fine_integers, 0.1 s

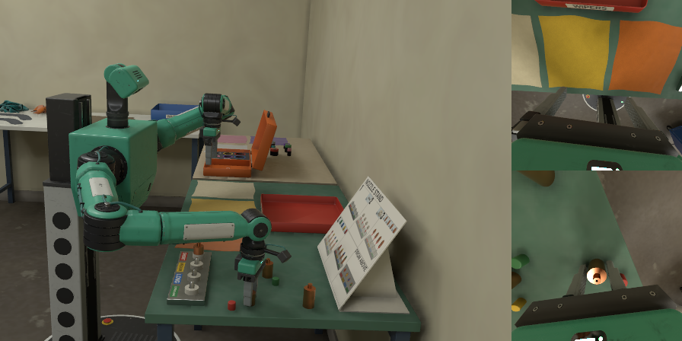R 580 -457 20, -1 0 -100, -18 -98 0, 37. L 351 181 239, 0 0 -100, 0 -100 0, 110. Base. Camera 684 -1715 713, -8 96 -26, 99 10 5
58006,-45692,2039,31277,-2890,-131,3698,35113,18071,23914,-31401,-7,31,11000,0,0,0

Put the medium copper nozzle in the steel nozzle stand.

58046,-45639,2045,31281,-2889,-136,0,35121,18083,23899,-31408,-7,22,11000,12,-12,0
